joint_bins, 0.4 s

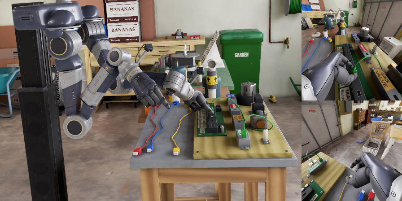R joints 8 8 -6 133 -26 -95 73, 437 -295 173, 58 15 -80, 25 -97 0, 18, tips 15 24 124, 16 70 125, 6 44 74, -10 40 66, -21 39 60. L joints -47 51 13 42 -62 -93 142, 598 -21 66, 63 3 -78, 5 -100 0, 5, tips 17 -33 124, 16 -61 126, 7 -45 63, -10 -43 56, -22 -41 51. Torso joints 604. Base. Camera 548 -1758 556, -11 96 -24, 99 10 -5

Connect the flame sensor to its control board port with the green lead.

128 128 128 128 128 128 128 47 128 128 128 128 128 128 128 128 128 128 128 128 128 128 128 128 128 127 127 127 128 129 0 128 128 128 128 128 128 128 128 128 128 128 128 128 128 128 128 128 128 128
